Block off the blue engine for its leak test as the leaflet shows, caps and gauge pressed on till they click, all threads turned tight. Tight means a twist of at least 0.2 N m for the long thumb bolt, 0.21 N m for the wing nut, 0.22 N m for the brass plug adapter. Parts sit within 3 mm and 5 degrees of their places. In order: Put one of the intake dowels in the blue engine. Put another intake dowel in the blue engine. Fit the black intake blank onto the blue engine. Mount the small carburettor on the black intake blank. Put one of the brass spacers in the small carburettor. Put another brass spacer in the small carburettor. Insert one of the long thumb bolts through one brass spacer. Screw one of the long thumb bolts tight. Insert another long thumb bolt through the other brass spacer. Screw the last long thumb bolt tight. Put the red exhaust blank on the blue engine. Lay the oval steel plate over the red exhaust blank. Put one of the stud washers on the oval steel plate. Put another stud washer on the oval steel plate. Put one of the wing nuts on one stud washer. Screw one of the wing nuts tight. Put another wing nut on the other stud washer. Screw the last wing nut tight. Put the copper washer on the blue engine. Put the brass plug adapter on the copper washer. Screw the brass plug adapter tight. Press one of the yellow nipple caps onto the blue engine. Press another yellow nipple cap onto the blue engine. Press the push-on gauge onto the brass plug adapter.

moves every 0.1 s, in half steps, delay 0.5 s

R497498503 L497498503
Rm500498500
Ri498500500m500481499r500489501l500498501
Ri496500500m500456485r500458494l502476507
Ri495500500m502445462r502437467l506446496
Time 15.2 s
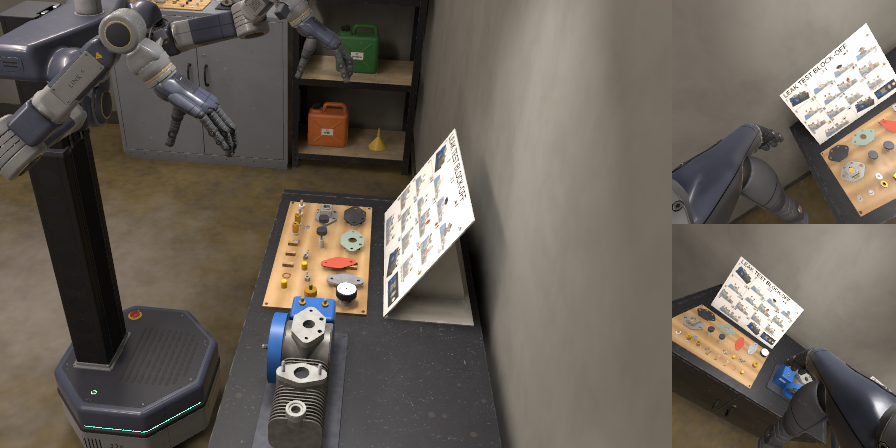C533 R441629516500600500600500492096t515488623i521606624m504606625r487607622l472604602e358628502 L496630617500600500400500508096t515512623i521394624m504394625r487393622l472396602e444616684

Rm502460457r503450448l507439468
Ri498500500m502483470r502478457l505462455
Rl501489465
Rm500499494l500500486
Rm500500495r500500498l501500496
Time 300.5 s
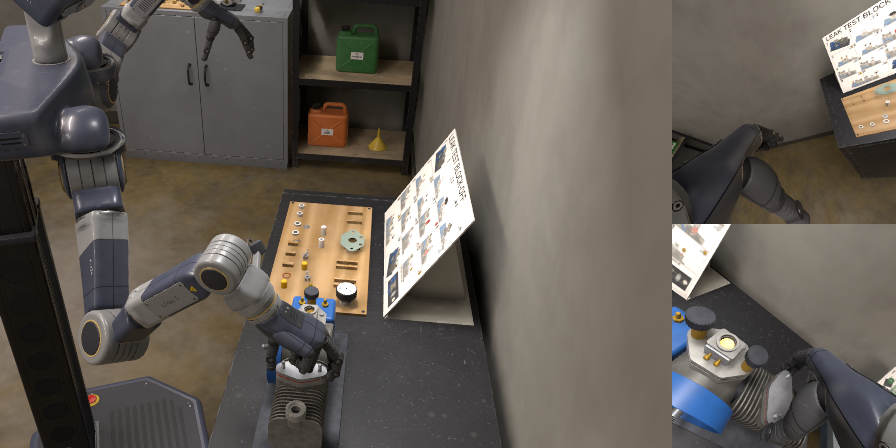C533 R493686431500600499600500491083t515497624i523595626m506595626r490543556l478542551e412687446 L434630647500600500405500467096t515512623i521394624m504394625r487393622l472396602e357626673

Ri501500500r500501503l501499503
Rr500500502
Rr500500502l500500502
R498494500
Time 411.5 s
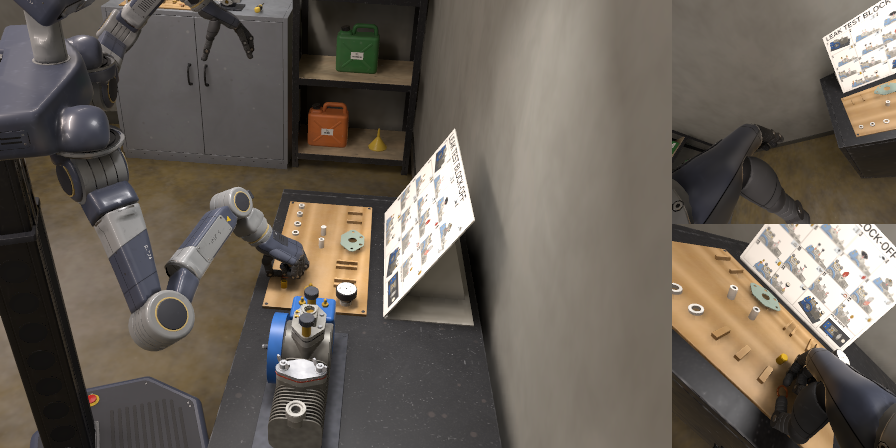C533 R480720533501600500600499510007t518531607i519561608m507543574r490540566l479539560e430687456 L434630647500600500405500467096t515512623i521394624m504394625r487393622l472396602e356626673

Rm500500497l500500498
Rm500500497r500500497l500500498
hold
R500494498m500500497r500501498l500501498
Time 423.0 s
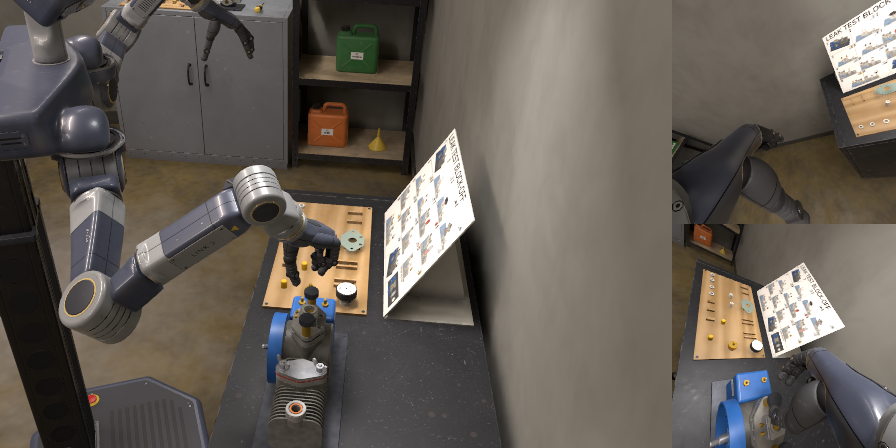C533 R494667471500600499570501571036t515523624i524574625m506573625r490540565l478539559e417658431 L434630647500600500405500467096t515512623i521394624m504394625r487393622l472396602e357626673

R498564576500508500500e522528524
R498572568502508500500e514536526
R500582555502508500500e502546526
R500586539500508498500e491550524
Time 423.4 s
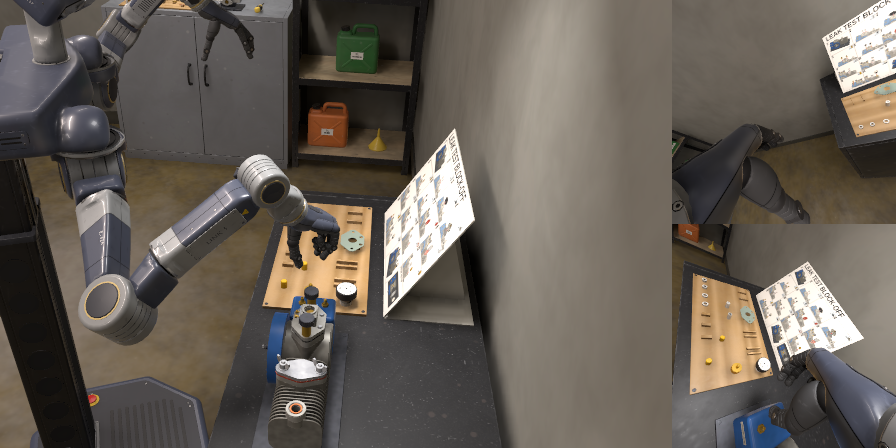C533 R494674492500600499575500566037t515521624i524573625m506573625r491540566l479539559e423662434 L434630647500600500405500467096t515512623i521394624m504394625r487393622l472396602e356626673

R498570521e487540517
R497544507e488524509
R498520500
hold
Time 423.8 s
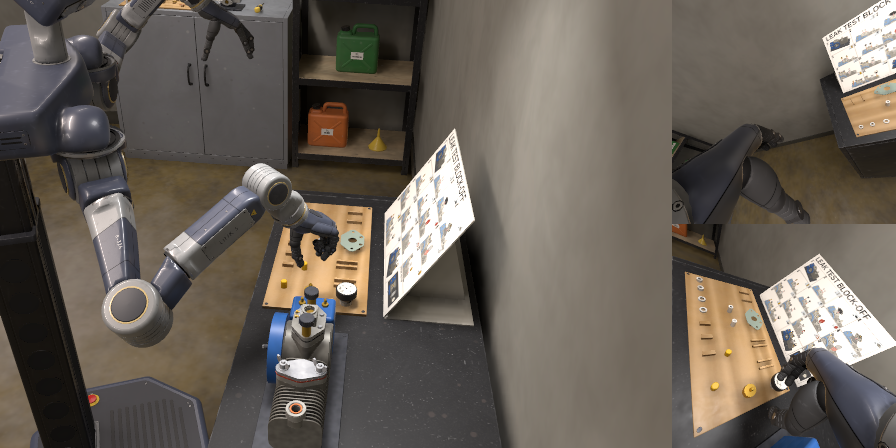C533 R494688509499600500579501561037t515521624i524573625m506573625r490540566l479539560e427669440 L434630647500600500405500467096t515512623i521394624m504394625r487393622l472396602e356626673

R498500498
hold
hold
hold
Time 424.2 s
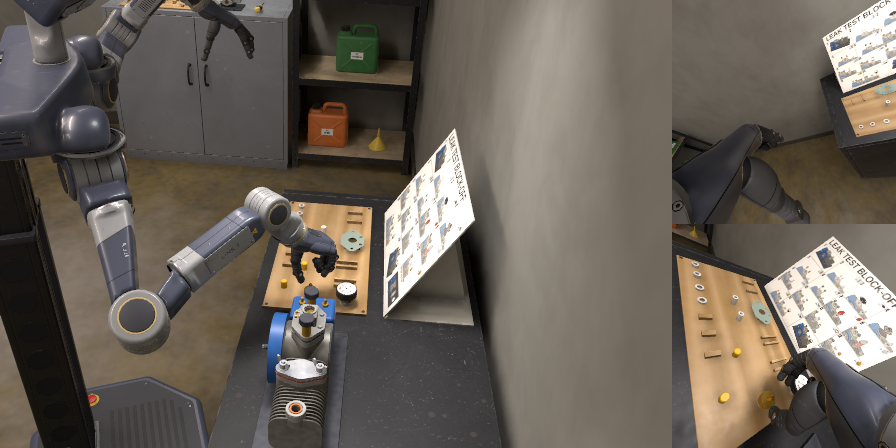C533 R495703515500600500581500559037t515521624i524573625m506573625r490540566l479539560e425677444 L434630647500600500405500467096t515512623i521394624m504394625r487393622l472396602e356626673

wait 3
R500528498
R499552496
R498544498502500500500
R498520498
R498506498
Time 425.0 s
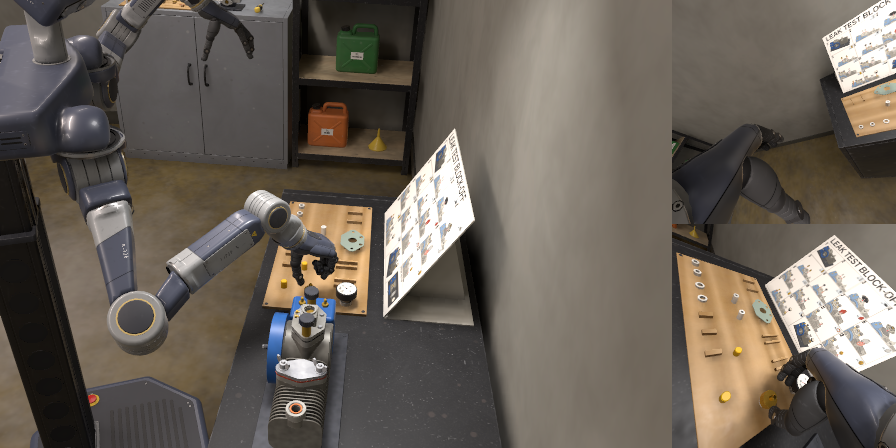C533 R495704515500600500581500559037t515521624i524573625m506573625r490540566l479539560e425677444 L434630647500600500405500467096t515512623i521394624m504394625r487393622l472396602e356626673

hold
hold
Rt500505500i500495500m500495500
hold
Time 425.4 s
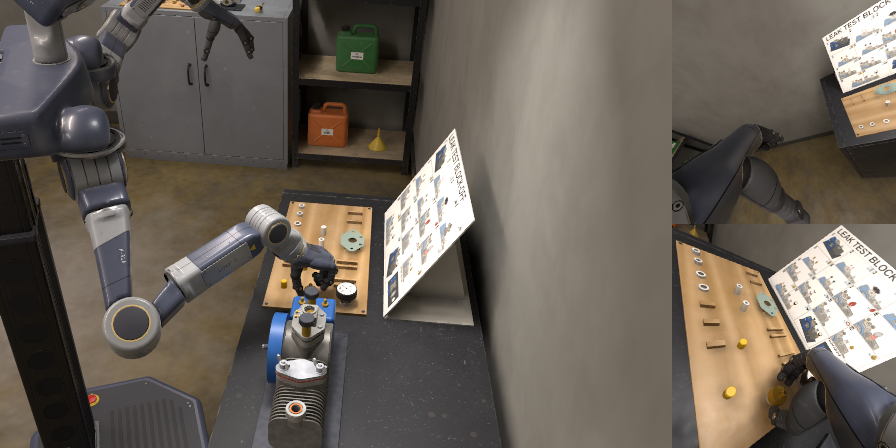C533 R495712515500600500581500559037t515521624i524573625m506573625r490540566l479539560e421681445 L434630647500600500405500467096t515512623i521394624m504394625r487393622l472396602e356626673

Ri500495500m500495500
Rt500504500i500495500m500495500
Rt500499500i500495500m500495500
Rt500498500i500495500m500495500
Ri500499500m500495500
Rm500495500
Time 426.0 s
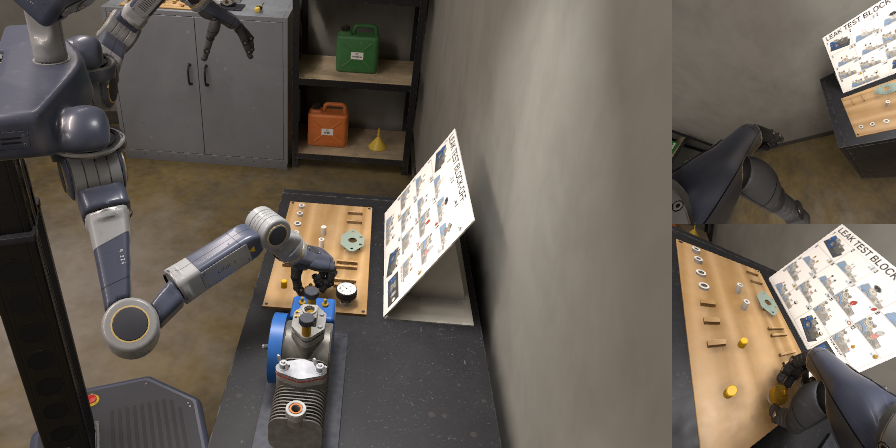C533 R495713515500600500581500559030t515524624i524569625m506569625r490540566l479539560e421682445 L434630647500600500405500467096t515512623i521394624m504394625r487393622l472396602e356626673

Rt500502500i500498500m500499500
R498500498t500507499i500496499m500498498r500500499l500500499
Rt500508499i500495499r500500497l500500497
Ri499496499m500497499
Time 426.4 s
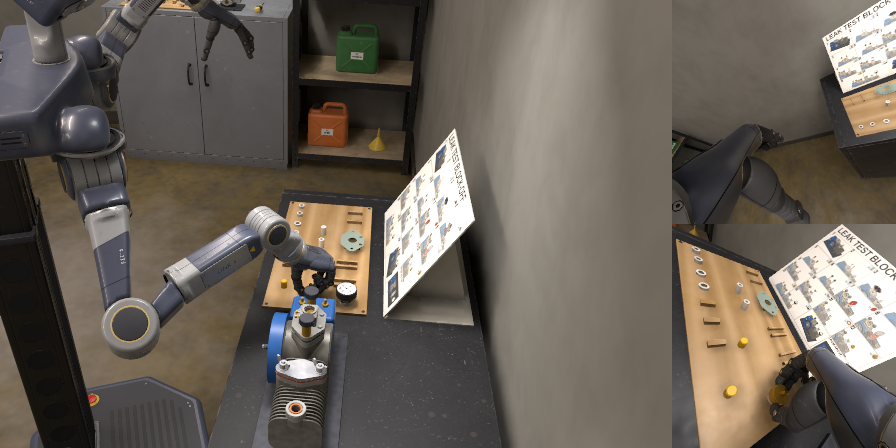C533 R495713515500600500581500559025t515524624i524564626m506564625r490540566l479539560e421682445 L434630647500600500405500467096t515512623i521394624m504394625r487393622l472396602e356626673

Rt501508499i499496499m500496499r500500497l501500497
Rt501509498i499495498m500495498r500500497l501501498
Rl501501498
Rr500500497l500500498
Rl500500498
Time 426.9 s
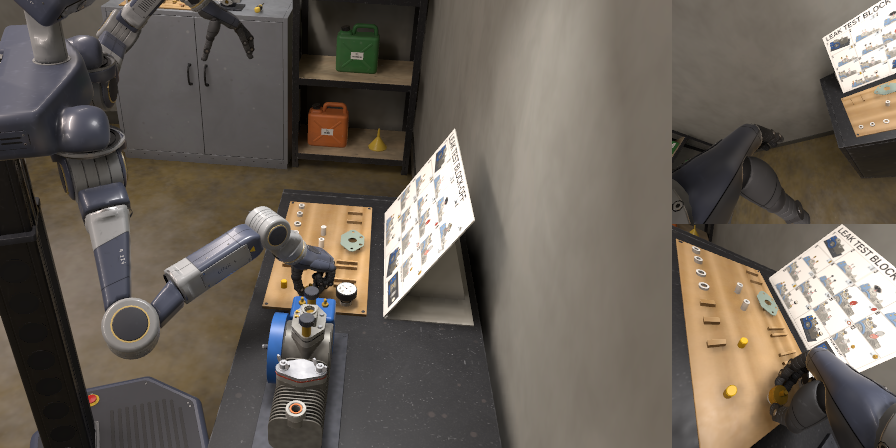C533 R495713514500600500581500559022t515525624i524562626m506562625r491540564l479539558e421682445 L434630647500600500405500467096t515512623i521394624m504394625r487393622l472396602e356626673

R498494500r499500497l500500498
R498486500
R498474498r500501498l500501498
R498464498
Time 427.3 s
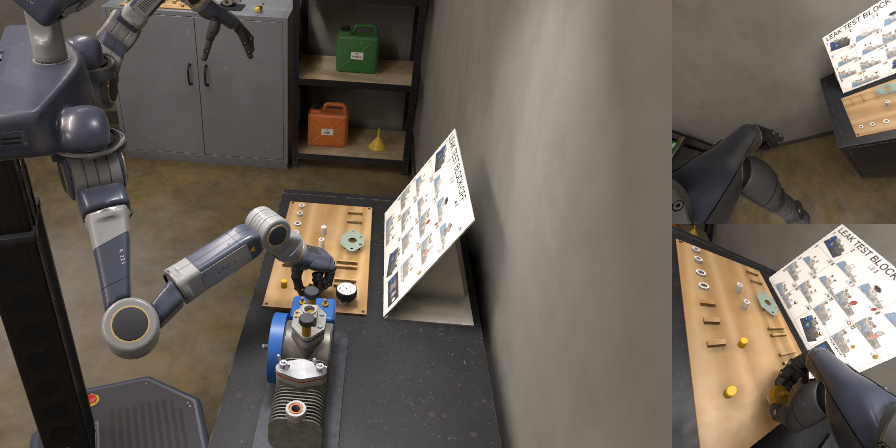C533 R495713514500600500581500559022t515525624i524562625m507561625r491540561l479540555e421682445 L434630647500600500405500467096t515512623i521394624m504394625r487393622l472396602e356626673

R497444497500498500500e524468487
R498418490500496500500t501512497i499494498m499495498r499501499l500501499e531452481
R499402478500494500500t501513497e526446478
R497400466500492500500t501514497i499493498m499494498r499501499e518446478
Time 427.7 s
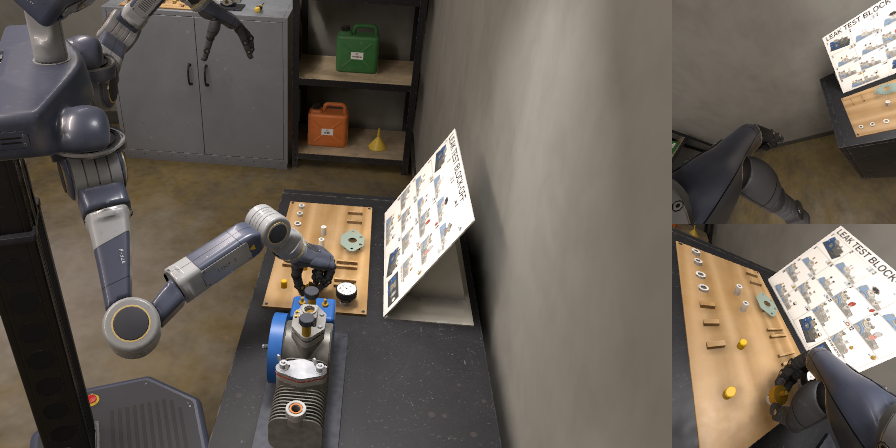C533 R495711515500600500581500559022t515525624i524562625m507561625r490540558l479540553e421682445 L434630647500600500405500467096t515512623i521394624m504394625r487393622l472396602e356626673

R495408450500490500500m500494498r500502499e503450475
R496416435502490500500e493458475
R498426423502492500500e482464475
R496438415500492500500
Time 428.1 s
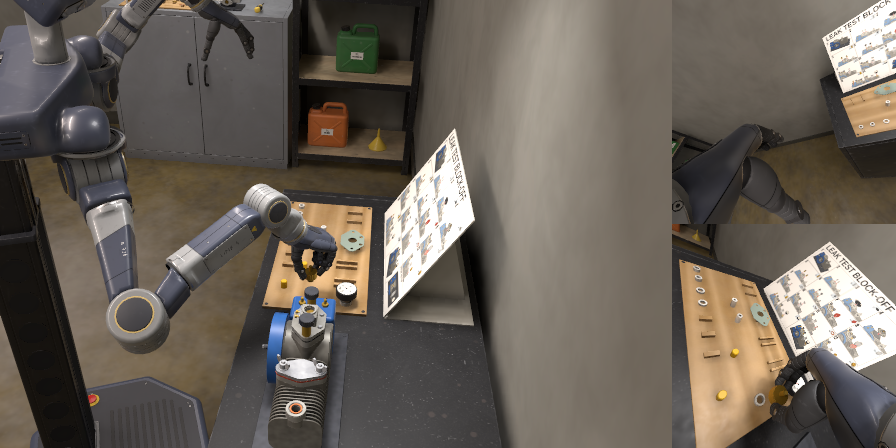C533 R495697513500600500580500560021t515525624i524562625m506561625r490541557l478541551e425675442 L434630647500600500405500467096t515512623i521394624m504394625r487393622l472396602e356626673

R496448407500492500500
R495456403500492502500
R497464400500492500500e476478483
R497472398500492500500e476480485
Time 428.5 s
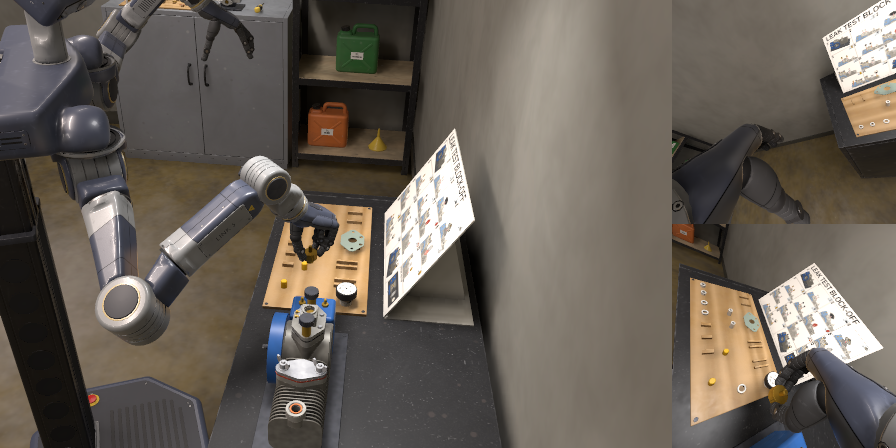C533 R494678501501600501575499566021t515526624i524562625m506561625r490543556l478542551e426665437 L434630647500600500406500467096t515512623i521394624m504394625r487393622l472396602e356626673

R496480395500492500500e481482488
R496486395500492500500e483482489
R496492395500492500500
R494498397498492500500
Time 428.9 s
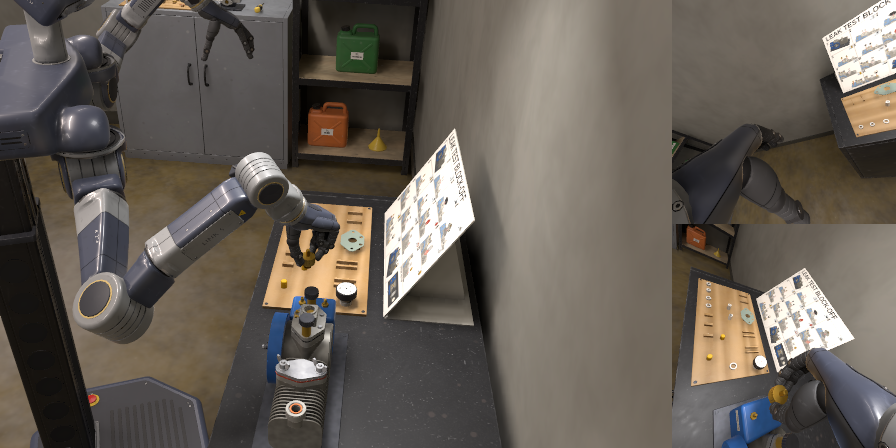C533 R494667481501600501571499570021t515526624i524562625m506561625r490543556l478542551e420660432 L434630647500600500405500467096t515512623i521394624m504394625r487393622l472396602e356626673

R494504397498492500500
R496510396500492500500e503476495
R497520398500490500500e505474497
R495528399498490498500
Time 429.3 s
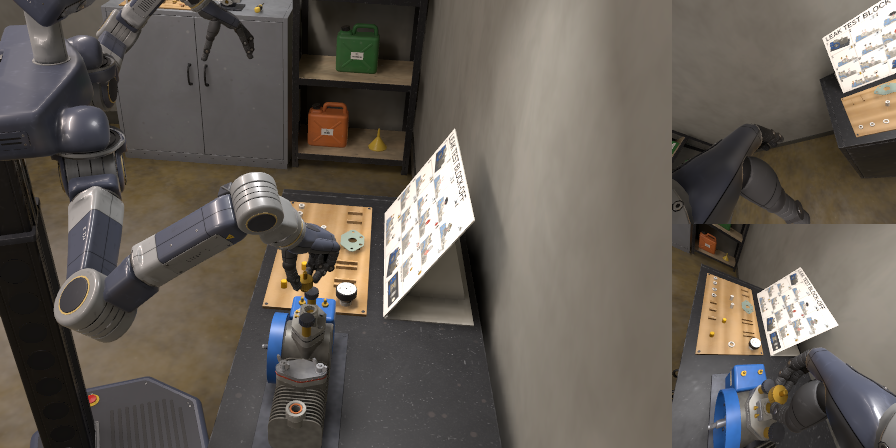C533 R493663458501600502567498574021t515526624i524562625m506561625r490543556l478542551e415656429 L434630647500600500405500467096t515512623i521394624m504394625r487393622l472396602e356626673

R494542407498492498500
R496556417500492500500
R498558441
R498546470498498500500
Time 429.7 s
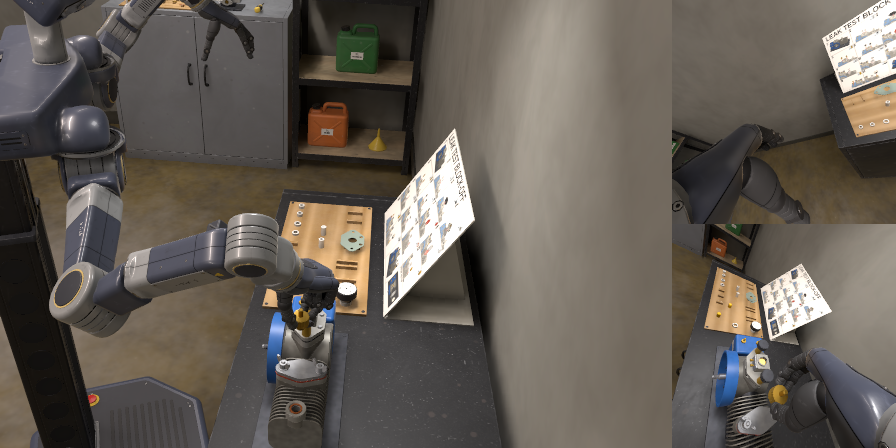C533 R493665435501600503562497578021t515526624i524562625m506561625r490543556l478542551e415652428 L434630647500600500405500467096t515512623i521394624m504394625r487393622l472396602e356626673

R498528490
R496510499
hold
hold
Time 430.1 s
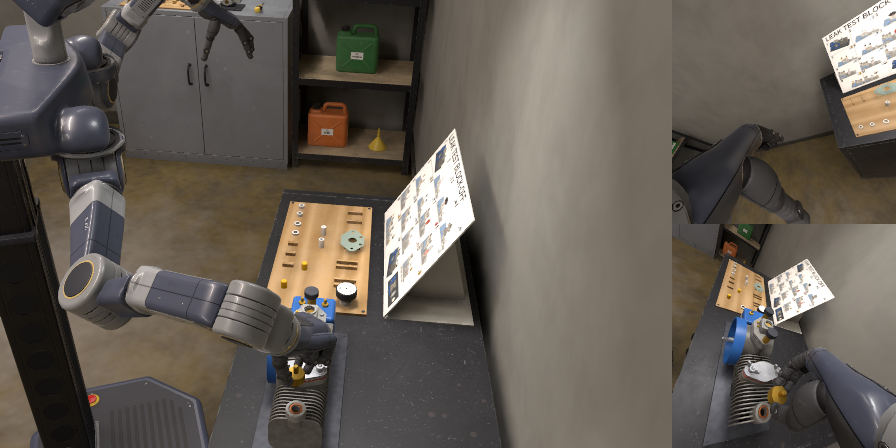C533 R492675416501600503557497582021t515526624i524562625m506562625r490543556l478542551e419648429 L434630647500600500405500467096t515512623i521394624m504394625r487393622l472396602e357626673

hold
hold
hold
R498496502
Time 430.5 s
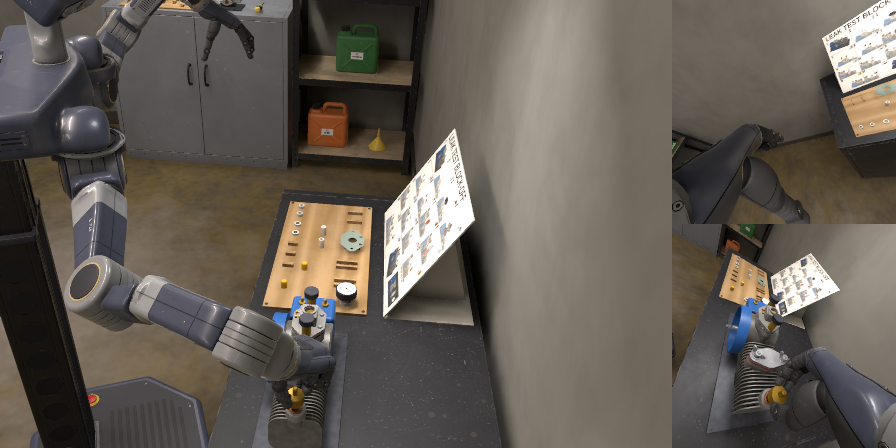C533 R492681413501600502556498582021t515526624i524562625m506562625r490543556l478542551e420650430 L434630647500600500405500467096t515512623i521394624m504394625r487393622l472396602e357626673

Rt502513496i498493498
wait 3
R501504504498500500500
R503512505
R503512503496500501500
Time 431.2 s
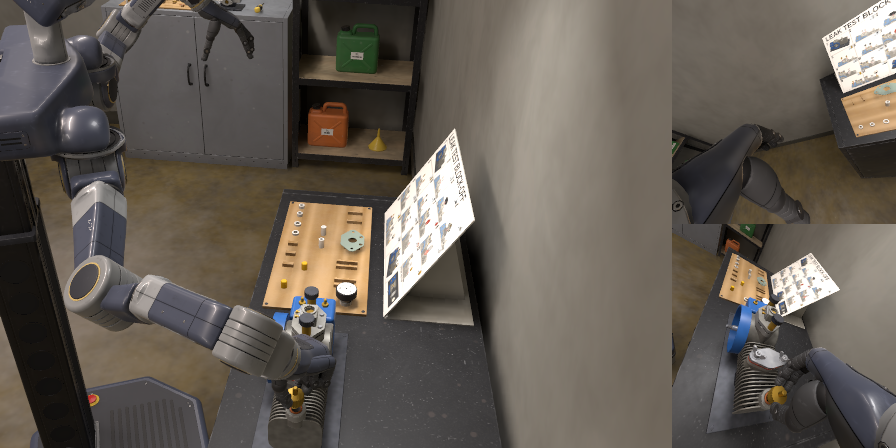C533 R492681413501600502557498582021t515526624i524562625m506562625r490543556l478542551e420650430 L434630647500600500405500467096t515512623i521394624m504394625r487393622l472396602e357626673

R500506502
R498500502498500500500
Rt500514497m500496499
hold
